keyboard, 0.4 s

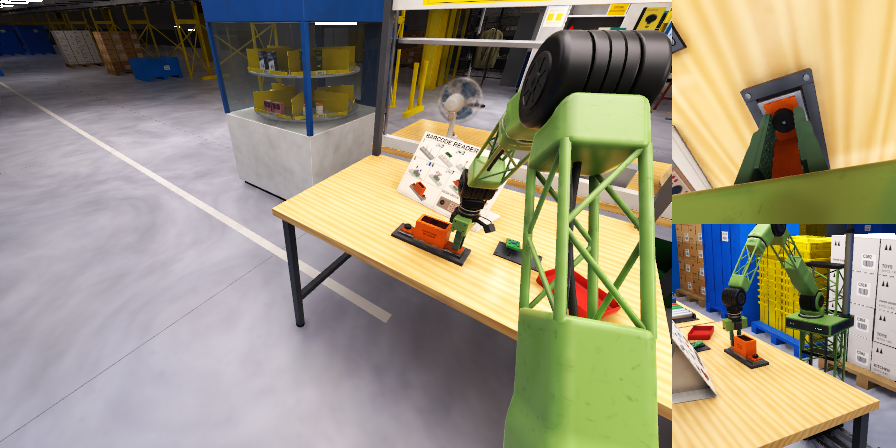R 421 631 749, 0 100 -1, -66 0 -75, 25. Base. Camera 666, 0 58 82, 100 0 0

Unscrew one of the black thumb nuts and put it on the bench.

> q35 x25
